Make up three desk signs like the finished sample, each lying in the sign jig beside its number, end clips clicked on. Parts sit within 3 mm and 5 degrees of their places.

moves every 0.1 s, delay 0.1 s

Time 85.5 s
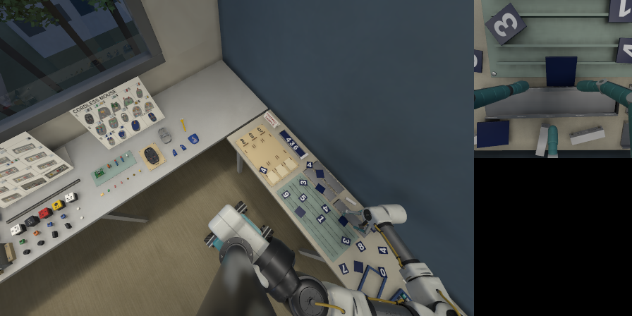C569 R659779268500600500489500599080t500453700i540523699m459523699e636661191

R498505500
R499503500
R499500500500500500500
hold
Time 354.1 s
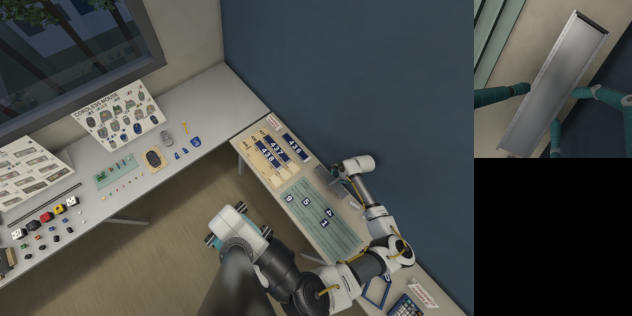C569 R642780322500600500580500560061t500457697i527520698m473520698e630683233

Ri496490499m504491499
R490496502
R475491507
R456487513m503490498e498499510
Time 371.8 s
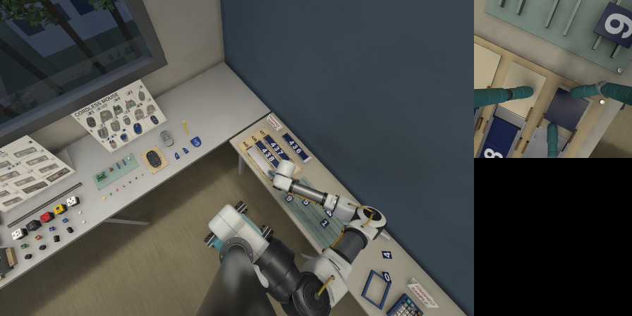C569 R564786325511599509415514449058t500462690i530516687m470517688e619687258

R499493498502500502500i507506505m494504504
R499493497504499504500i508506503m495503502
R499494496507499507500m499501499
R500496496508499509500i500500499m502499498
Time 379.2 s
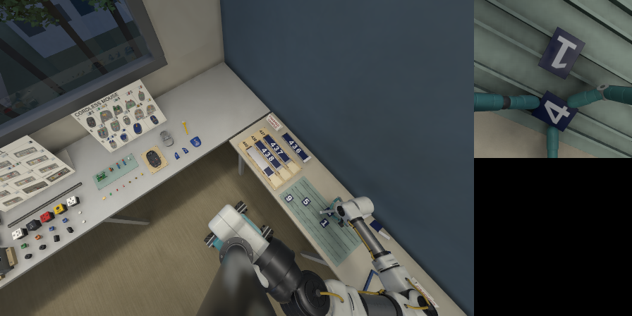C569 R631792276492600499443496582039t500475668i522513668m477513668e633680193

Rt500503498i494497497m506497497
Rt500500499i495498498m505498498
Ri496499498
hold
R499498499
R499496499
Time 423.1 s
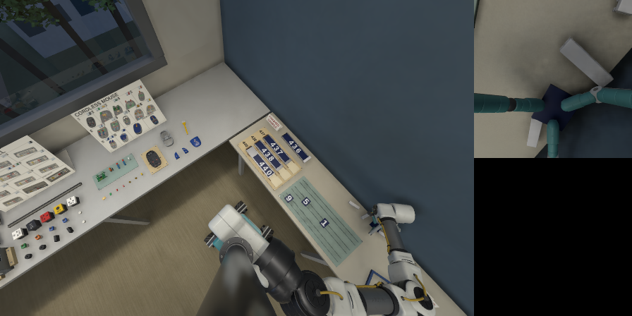C569 R695791256519597482581495559023t500482667i516509667m485509667e633683200

R496501499
R494501499502500501500
R492502498507499504500
R491503497512499508500t500499501
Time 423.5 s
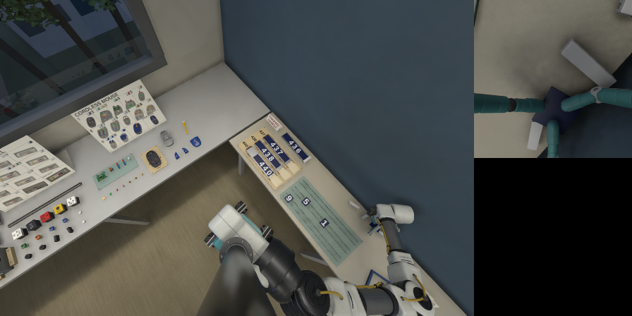C569 R694792256519597483581495559023t500482667i516509667m485509667e633683199

R492503496516499510500
R492504496517498511500m499500501
R490504496513499508500
R487504495m497499504
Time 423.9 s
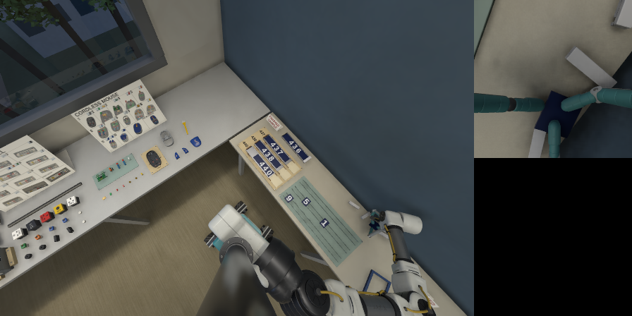C569 R692793257509600500580493559022t500482668i516509667m487510664e633682193

R486502495
R485498497
R484498497
R484499497
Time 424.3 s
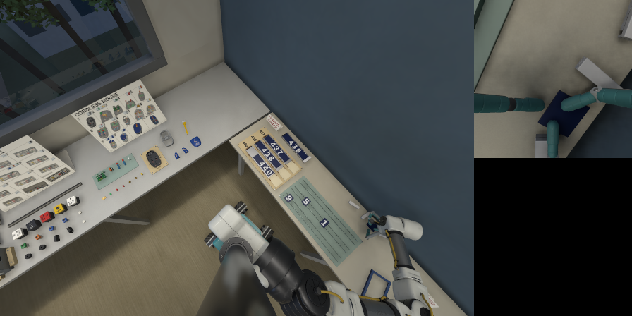C569 R687794256506600504580493559024t500482668i516509667m484509668e631681188

R483499496
R483499495
R486497497m500501500
R491495498
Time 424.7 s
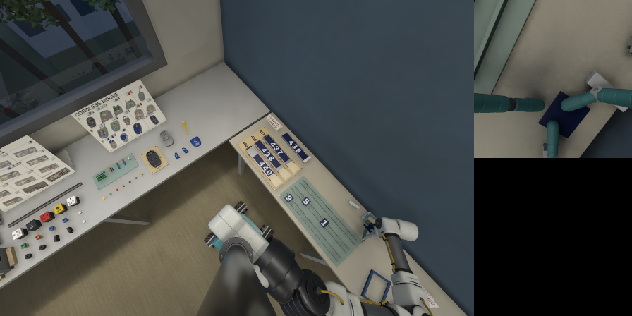C569 R682794255506600504580493559024t500482668i516509667m484509668e631680184

hold
R499496500
Rm500499500
hold
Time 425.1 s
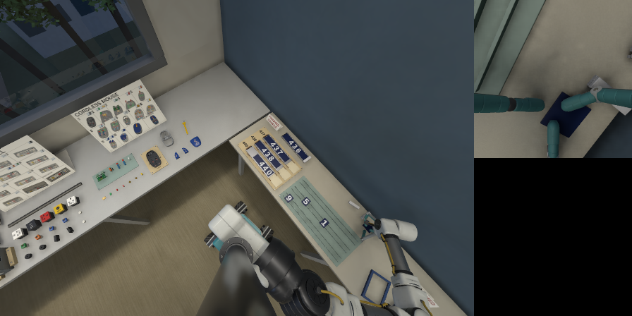C569 R681793254506600504581493559024t500482668i516509667m484510668e630680183

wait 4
R498498500
hold
hold
R498498500
hold
hold
R500499500497500505500
R500499501495500509500
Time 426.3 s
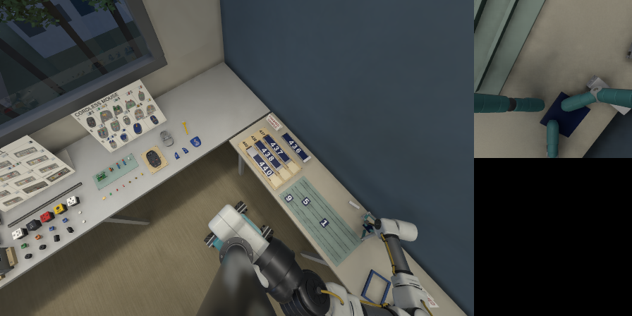C569 R681793255506600504581493559024t500482668i516509667m484509668e630679183

R500500502495500508500
R498502501
R495501498498500502500
R491500496
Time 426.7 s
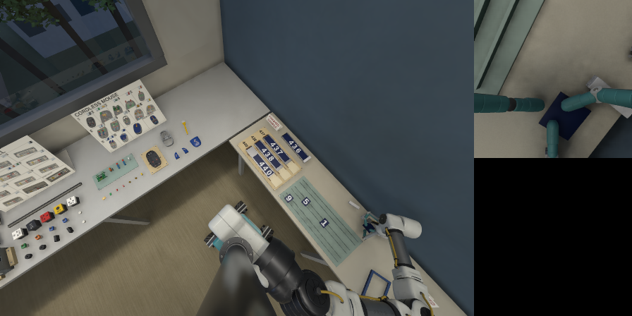C569 R681794254498600499581502559024t500482668i516509667m484509668e631681188

R486499494
R484499492e499495489
R486497493
R491496495
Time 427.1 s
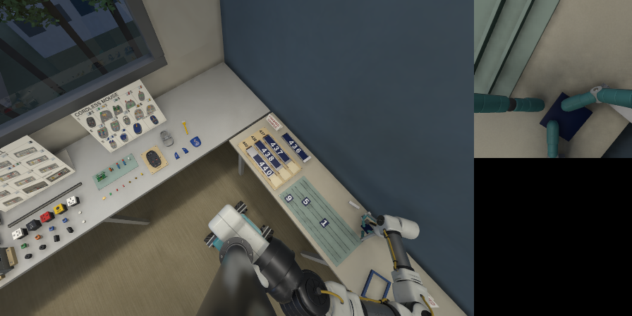C569 R677794253498600498581503559024t500482668i516509667m484509667e631680186

R496496499
hold
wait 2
R499494500
R499491499500498499500t500497500i502501500m498502500
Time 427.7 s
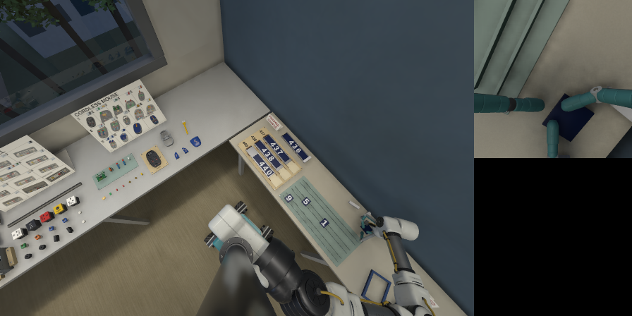C569 R676793252497600498581503559024t500482668i516509667m484509668e631679184

R501490499500489499500t500492500i507504500m493504500
R503491499500478499500t500487504i512506504m489507504
R505492500500466499500t500488510i511506510m489506510
R506492501499457499500t500493509i507504509
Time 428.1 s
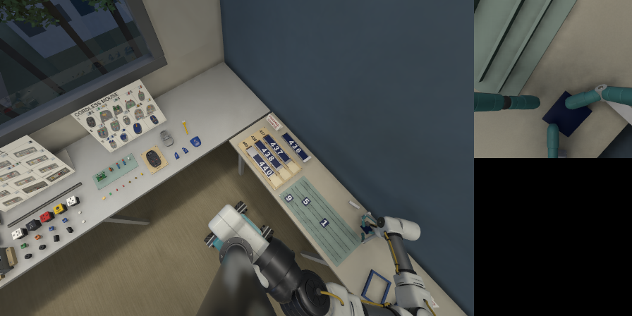C569 R677790252498600498575502566041t500473669i523513669m477513669e631678184

R506493501499451499500
R505493501498449499500e502496505
R505494500498448499500e503496506
R505493500498448500500
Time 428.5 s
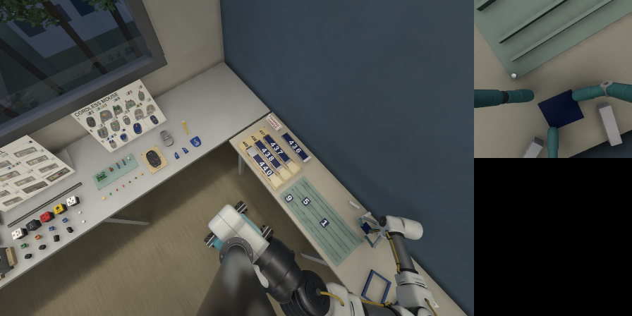C569 R679789252500600497533503594056t500466678i530517678m470517678e631677184

R505494500498448500500
R506494501498449500500
R506495500497456500500
R505495500498465500500
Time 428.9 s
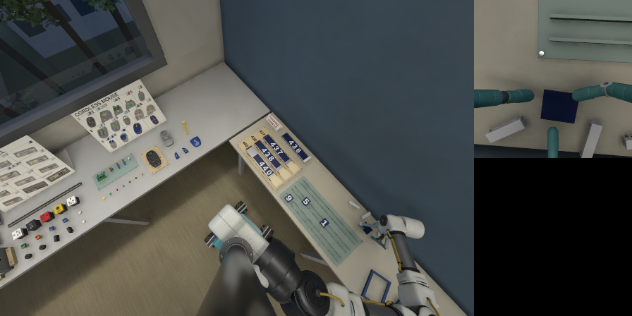C569 R682787252502600496477505597056t500466678i530517678m470517678e632676185

R503496500498478500500
hold
hold
hold
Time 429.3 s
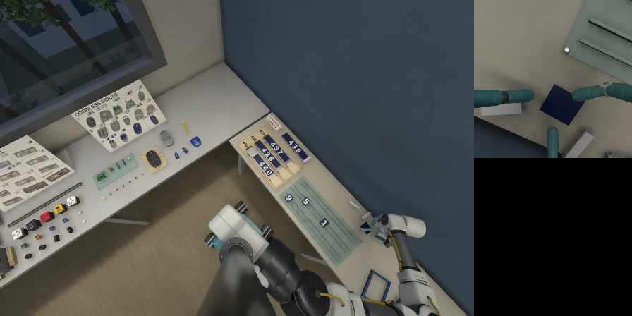C569 R683786252504600495448506585056t500466678i530517678m470517678e632676186

hold
R498505500
R498510500
R498514500
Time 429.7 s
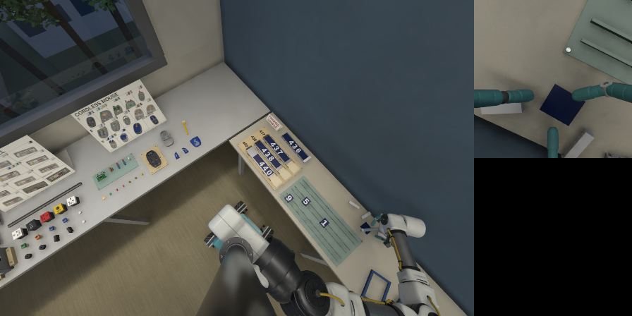C569 R683787252504600494447507585056t500466678i530517678m470517678e632676186

R499513500
R499510499
R499507499t500503493i497499493m503499493
R499504499t500502499i498499499m502499499
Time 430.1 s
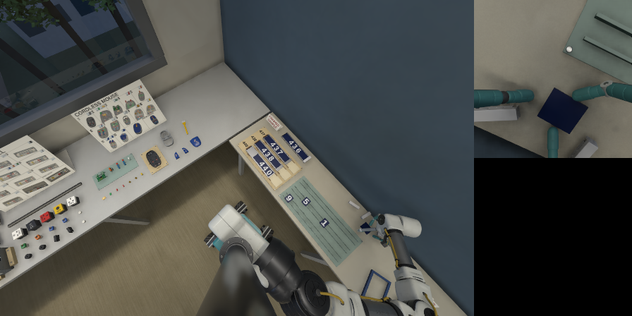C569 R683791252504600494447507585055t500466678i530517677m471517677e632678188

R499504500t500504498i495497498m505497498
R499502500t500503499i495497499m504497499
Ri495498498m504498498
Rt500501499
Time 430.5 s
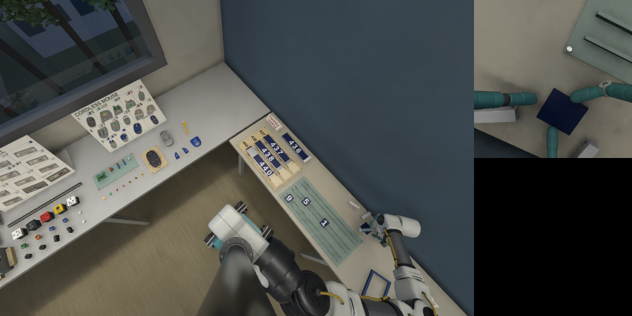C569 R684792252504600495447507585048t500471673i528515673m473514674e633678188

R499499499
R499496499
R498491499
R498485500e501493497
R498480500e502491497
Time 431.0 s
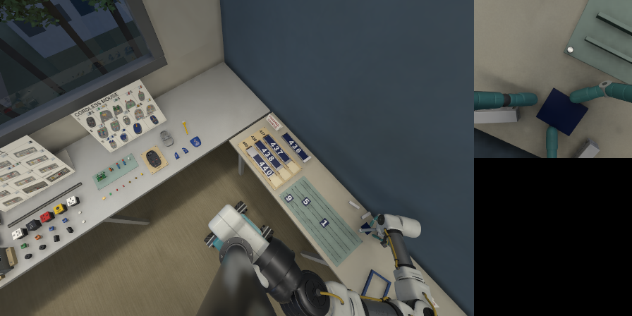C569 R683792251504600494447507585048t500471673i528514673m472514673e632678188

R498483500e501492497
Re501496499
hold
hold
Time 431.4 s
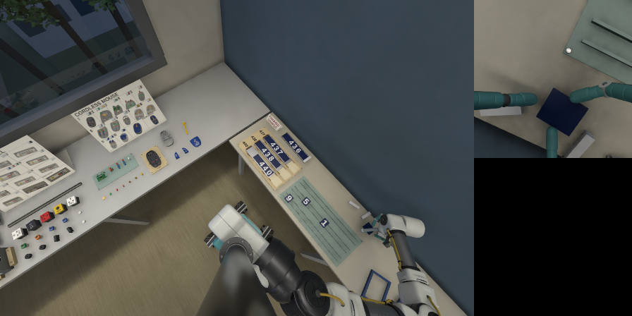C569 R683787252504600494447507585048t500471673i528514673m472514673e633675187

hold
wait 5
R484494508
R468489518
R448486529
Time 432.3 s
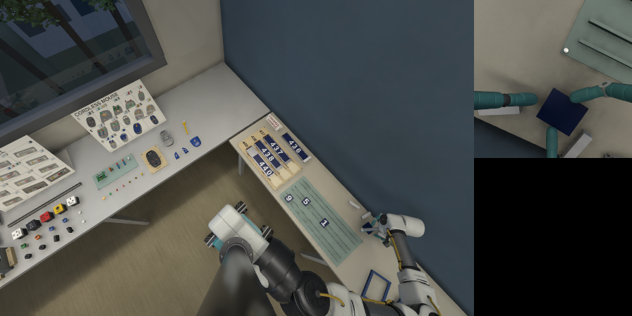C569 R681786253504600494447507585048t500471673i528514673m472514673e632675186

R435486536499499499500
R426488540e501504508
R423490542e502505514
R422492543499499500500e503507522
